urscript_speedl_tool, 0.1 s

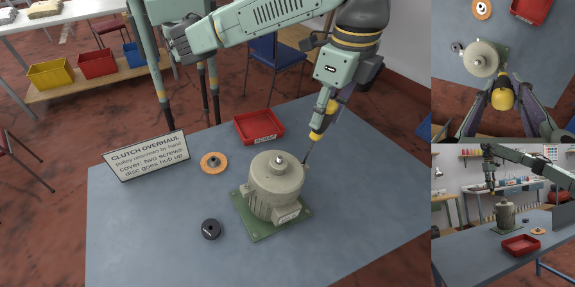R 197 298 333, 0 100 0, 79 0 62, 31. Base. Camera 628, -6 74 67, 100 8 0

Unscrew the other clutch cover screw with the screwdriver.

speedl(in_tool([0.003, 0.000, 0.007, -0.01, -0.04, 1.46]), a=5)
rq_move(209)
set_base([0.000, 0.000, 0.00])
